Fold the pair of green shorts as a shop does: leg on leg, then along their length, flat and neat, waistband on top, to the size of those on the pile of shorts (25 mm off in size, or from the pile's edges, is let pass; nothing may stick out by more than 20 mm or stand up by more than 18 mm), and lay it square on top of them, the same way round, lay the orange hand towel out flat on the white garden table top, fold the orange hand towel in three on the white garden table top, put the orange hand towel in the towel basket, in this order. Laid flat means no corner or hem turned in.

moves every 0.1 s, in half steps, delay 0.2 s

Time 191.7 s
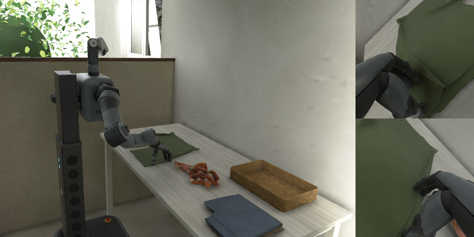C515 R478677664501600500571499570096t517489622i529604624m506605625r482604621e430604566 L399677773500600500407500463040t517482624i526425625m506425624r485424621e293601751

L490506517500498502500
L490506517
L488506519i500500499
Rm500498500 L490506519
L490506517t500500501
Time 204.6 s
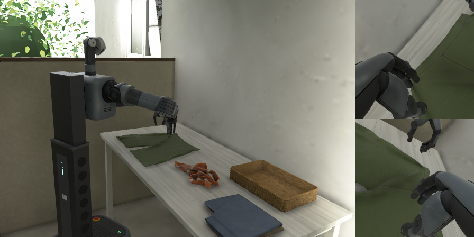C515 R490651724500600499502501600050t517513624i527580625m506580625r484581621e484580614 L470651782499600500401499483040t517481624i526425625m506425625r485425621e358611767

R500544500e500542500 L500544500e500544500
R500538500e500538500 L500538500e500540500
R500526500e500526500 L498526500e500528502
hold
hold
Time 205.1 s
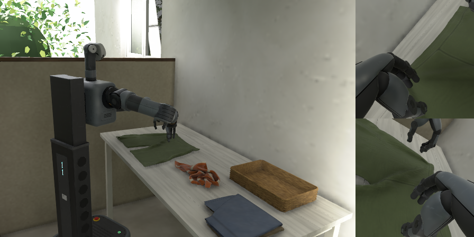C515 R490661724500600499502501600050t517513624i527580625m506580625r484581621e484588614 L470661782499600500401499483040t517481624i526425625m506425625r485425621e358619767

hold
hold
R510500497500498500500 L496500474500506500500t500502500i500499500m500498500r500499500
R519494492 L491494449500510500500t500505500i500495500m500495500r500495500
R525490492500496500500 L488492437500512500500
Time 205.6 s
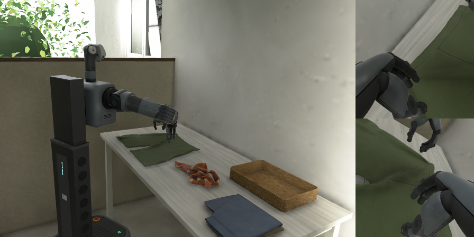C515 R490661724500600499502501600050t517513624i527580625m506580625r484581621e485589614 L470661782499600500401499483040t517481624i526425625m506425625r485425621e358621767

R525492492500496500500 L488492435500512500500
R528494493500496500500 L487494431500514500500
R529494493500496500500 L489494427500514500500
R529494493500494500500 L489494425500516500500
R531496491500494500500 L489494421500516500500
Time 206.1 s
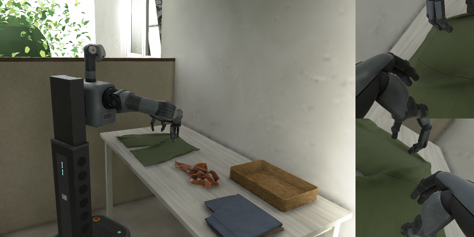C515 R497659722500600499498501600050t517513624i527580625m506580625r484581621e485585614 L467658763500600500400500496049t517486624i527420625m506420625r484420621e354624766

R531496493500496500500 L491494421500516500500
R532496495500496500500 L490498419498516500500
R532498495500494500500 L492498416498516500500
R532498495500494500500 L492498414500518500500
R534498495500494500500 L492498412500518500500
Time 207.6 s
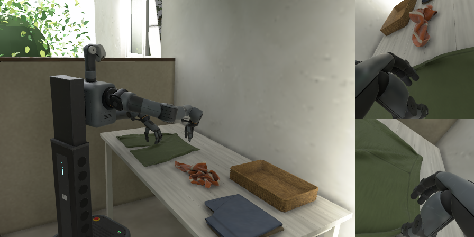C515 R524656719500600500482500598050t517513624i527580625m506580625r484581621e488589621 L462657692500600500410500544049t517486624i527420624m506420625r484420621e366630751

R530512503500494498500 L500512420498520500500e539480482
R528512501500494498500 L503512423498518500500e546462498
R526514504500494500500 L503512429500518500500e550454499
R524516504500494500500 L504512431500518500500e552450495
R524514504500494500500 L502514434498516500500e549448489
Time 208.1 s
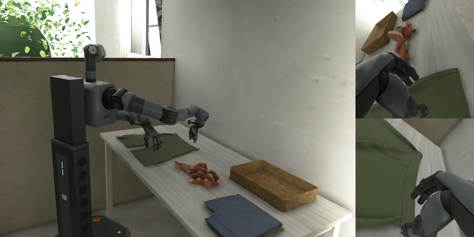C515 R533659720500600500475500597050t517513624i527580625m506580625r484581621e489595627 L463659670500600500420500560049t517486624i527420625m506420625r484420621e377626746

R524514504500494500500 L502514436498514500500e547448484
R520512504500494500500 L503512445500512498500e540452480
R510508503 L501508470500508498500e523470490
L501504490
R498502500500500498500
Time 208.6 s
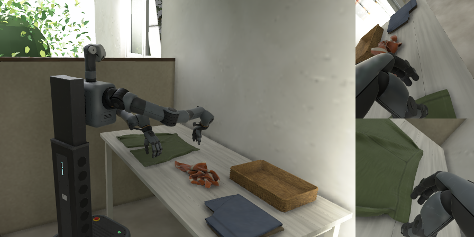C515 R539662721499600500470500595050t517513624i527580625m506580625r484581621e490599635 L464662654500600501430500571049t517486624i527420625m506420625r484420621e391612742

hold
hold
R500516500500498500500 L500516500e504492502
R500534502500496500500 L498534498e508484501
R500544502500494500500 L498544500500500502500e508484499
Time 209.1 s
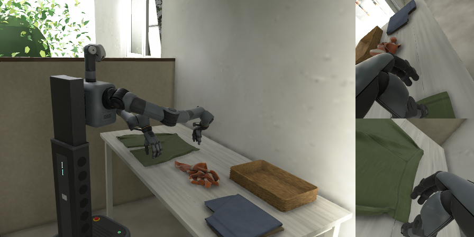C515 R539663721500600500470500595050t517513624i527580625m506580625r484581621e490599635 L464663653501600500430500571049t517486624i527420624m506420625r484420621e392610742

R502544500500494500500 L500544498e503498494
R500542500500494500500 L500542498498500500500e497510492
R498536500500494500500 L498538498
R498522500 L498524500
hold
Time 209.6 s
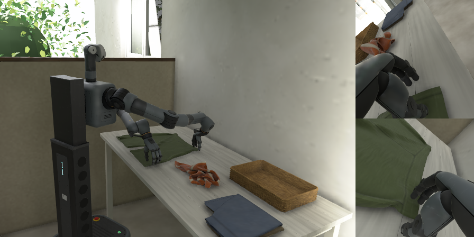C515 R539674721500600500465500594050t517513624i527580625m506580625r484581621e489604640 L464674653500600500430500571049t517486624i527420625m506420625r484420621e393609741

hold
hold
L500502500
R500506500 L500506500
R500508500 L500508500
R500508500 L498508500
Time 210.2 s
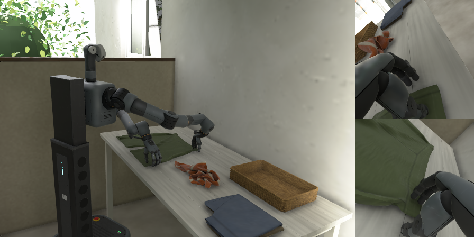C515 R539676721500600500464500593050t517513624i527580625m506580625r484581621e489605642 L464676653500600499430500571049t517486624i527420624m506420625r484420621e392610740

R500508500 L498508500
R500508500 L500508500
L500508500
R500508500 L500508500
R500510500 L500510500
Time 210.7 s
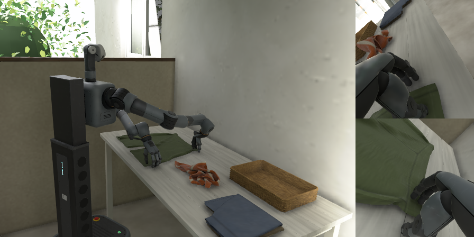C515 R539676721500600501464500593050t517513624i527580624m506580624r484581621e488606642 L463677653500600500430500571049t517486624i527420624m506420625r484420621e392611739

hold
Rm500501501
hold
Ri500500501 Lt502500500
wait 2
Rt500505500i500495500m500495500r500495500 Lt501495500i500505500m500505500r500505500
Ri499494500 L502508502
Rt500505500m500495500r500495500 Li500505500m500505500r500505500
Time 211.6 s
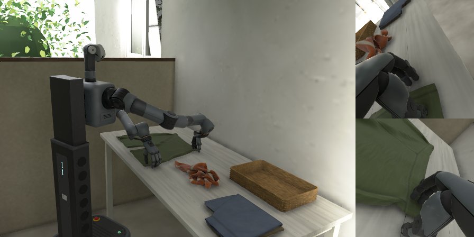C515 R539676721500600501464499593049t517513624i526579625m506579625r484581621e488606642 L463678653500600500430500572050t516486623i527420624m506420625r484420621e392611739

Rt500504500i499494500m500495500r500495500 Lt501495500i500505500m500505500r500505500
Rt500504500i499493500m500495500r500495500 Li500505500m500506500r500505500
Rt500504500i499493500m500495500r500495500 Li500504500m500506500r500505500
Rt500505500i499492499m500495500r500495500 Lt500495500i500504500m500506500r500505500
Rt500505500i499492499m500495500r500495500 Lt500494500i500504500m500506500r500505500
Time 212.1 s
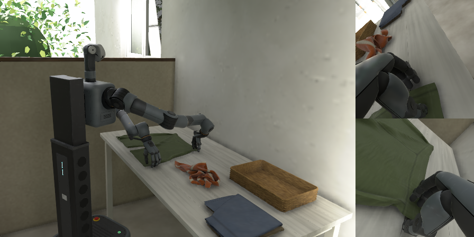C515 R539676722500600501464499593036t517520624i526573625m506573625r485573621e488606643 L463678653500600500430500571040t516485623i526428625m506428625r485427621e392611739

Rt500505500i499492499m500495500r500495500 Li500504500m500506500r500505500
Rt500505500m500495500r500495500 Lt501494500i500504500m500506500r500505500
Rt500505500i499494500m500495500r500495500 Lt501493500i500504500m500506500r500505500
Rt500506500i499494500m500495500r500494500 Li500504500m500506500r500505500
R502512496t500506500i499494500m500495500r501494500 Lt501492500i500505500m500506500r500505500
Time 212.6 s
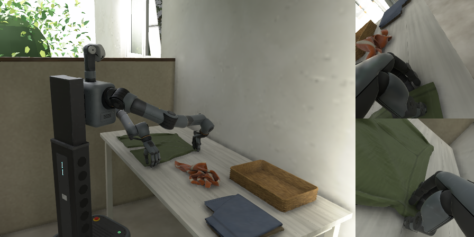C515 R539676722500600501464499593022t517526624i525565625m506565625r486565621e488606643 L463678653500600500430500571030t516482624i525434625m506437625r486435621e392611739

Rt500506499i499492499m500495500r501494500 L502508500t501492500i500505500m500506500r500505500
Rt500507499i500498499m500495500r501494500 Lt501492499i500505500m500506499r500505500
Rt500506499i500499499m500494500r501494500 Lt501491499i500505500m500506499r500505500
Rt500505500m500494500r501494500 Lt501492500i500505500m500506500r500506500
Rt500505500m500496500r501494500 Lt501493500i500505500m500505500r500506500
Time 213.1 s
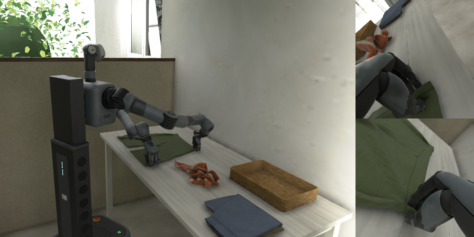C515 R539676722500600501464499593009t517534624i525560625m506558625r487557621e488606642 L463677653500600500430500571016t516476624i525440625m506446625r486442621e392611739

Rt500505500m500500499r500494499 Lt501498500i500505500r501506500
Rt500506499 Li499505500r500505500
Rt500503499m500497499r500502500 Li499506499
R502510496t501516494i499492497m500493498 Lt501488498i500504498m500503498
Rt503528487i499484494m500488496 Lt503473492i499510495m500507496
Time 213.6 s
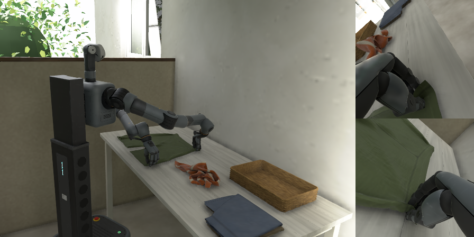C515 R539676722500600501464499593005t517538624i525561625m506557625r487548621e488606642 L463677653500600500430500571008t516474624i524447625m506451625r487451621e392611739

Rt505537479i498478490m500486493 Lt505461485i499516492m500511494
R502512496t505535480i498479491 Lt506462482i499517491m500511494
hold
Lt506463481i498519490
Rt505534481
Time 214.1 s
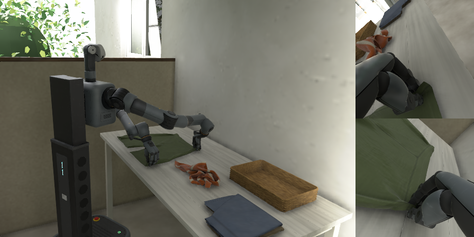C515 R539676722500600501464499593000t517541623i525559624m506557625r487551621e488606642 L463678653500600500430500571000t516467623i524452623m506453624r487452621e392611739

Lt506463481
Li498520490
L502508502t506462482
hold
Lt506462481
R502508498 L502500502t506461481i498521489
R502502498 L502486502502498500500
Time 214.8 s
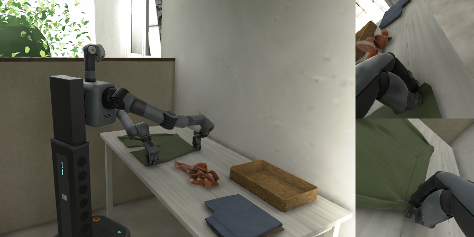C515 R539676722500600501464499593000t517541623i525559624m506557625r487551621e488606642 L463678653500600500430500571000t516466623i524452624m506453625r487452621e392611739

R500494500496500502500 L500474502
R498484502 L498468504
R496474504 L497468506500500502500
R496472504500502498500 L495468509m500512493e505476516
R497474506 L493466511e510462521
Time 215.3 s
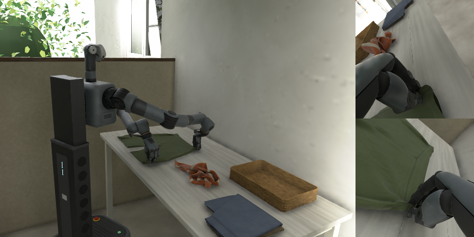C515 R539674722499600499464501593000t517542623i525559624m506557625r487551621e489605642 L463672654500600500429499571000t515466623i524452624m506452625r487452621e393609741

R497474508500502500500 L493466513502498500500e510450525
R495472511 L492464517e508452523
R493470513502502502500 L488464521500498502500
R491470515 L486464523
R492470517500502500500 L487462527
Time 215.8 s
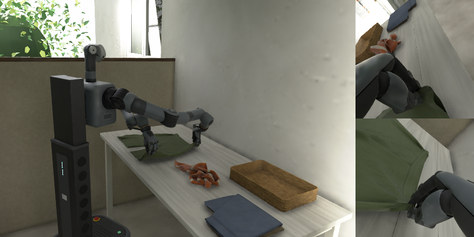C515 R538666724500600499465501594000t517542623i525559624m506557625r487551621e490602640 L461661657499600501429499570000t515466623i524452624m506452625r487452621e395599747

R492472519 L485464532
R490472521500502500500 L483464536502498502500
R486472523500502500500 L480464540
R486472525500502500500 L478464542
R485474530500502500500 L476466546
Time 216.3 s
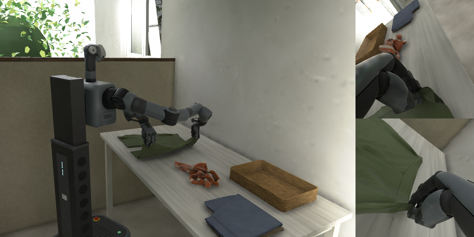C515 R535657729499600499467500594000t517542623i525559624m506557625r487551621e490599640 L457651666498600502428498569000t515466623i524452624m506452625r487452621e391593756

R483476532500502500500 L475468551500498502500
R483478534500502500500 L473472555
R483478534500502500500 L471472557
R481480536500502500500 L468474561502498502500e452474545
R480480540500502500500 L468476563e446470545
